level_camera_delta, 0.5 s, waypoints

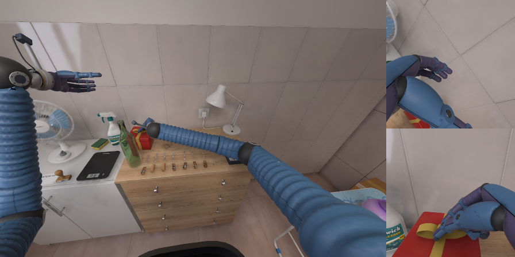R -341 479 698, -72 63 28, 17 -23 96, 5, tips 17 24 144, 15 52 142, 7 36 78, -9 32 66. L -414 136 565, 66 17 73, 73 -39 -56, 116, tips 15 27 139, 23 -111 142, 6 -111 142, -11 -112 137. Camera 604, 0 56 83, 100 -1 0

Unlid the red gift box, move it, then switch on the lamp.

R500458500500500500495t499504500i500496499m500500495r500501496 L500500500500500500500
